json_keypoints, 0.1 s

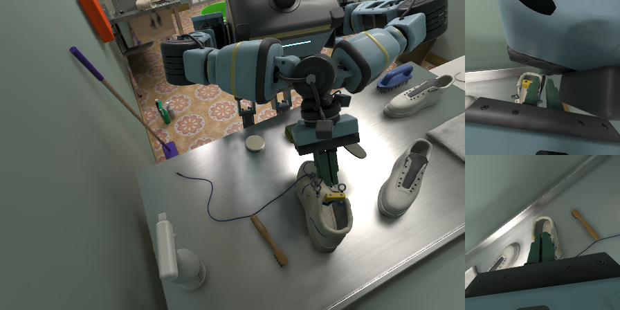R 676 -71 1137, 57 10 -82, -8 -98 -17, 2. L 651 -63 1117, 90 -18 -39, -19 -98 0, 15. Base. Camera 886 -278 1560, -60 4 -80, 17 98 -8
{"right": {"points": [607.7, -82.9, 1235.2, 676.6, -59.9, 1139.0, 674.8, -81.8, 1135.1]}, "left": {"points": [542.8, -41.6, 1164.0, 647.7, -80.0, 1116.7, 654.5, -45.2, 1116.8]}, "base": [0.0, 0.0, 0.000]}

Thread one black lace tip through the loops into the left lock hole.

{"right": {"points": [607.6, -82.9, 1235.2, 676.5, -60.9, 1138.8, 674.9, -80.9, 1135.3]}, "left": {"points": [541.0, -42.8, 1165.9, 645.8, -81.3, 1118.6, 652.7, -46.5, 1118.8]}, "base": [-0.1, -0.3, 0.000]}
